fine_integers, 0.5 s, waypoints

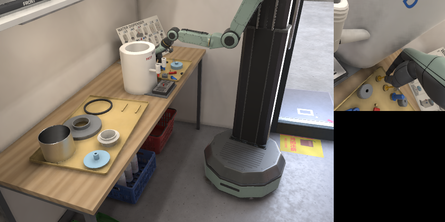R 205 -604 875, -15 -9 -98, 42 -91 2, 0, tips 19 45 148, 22 66 150, 8 52 85, -13 48 75. Base. Camera 1676 371 1683, -71 -44 -55, -50 86 -4
20542,-60408,87536,30047,6563,-2543,0,1940,4543,14818,2191,6573,15024,819,5204,8538,-1343,4826,7515,0,0,0

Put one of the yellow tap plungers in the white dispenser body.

19685,-58819,92360,30057,6566,-2545,0,2031,5317,14592,2392,5770,14722,821,5219,7726,-1344,4962,6903,-22,0,2
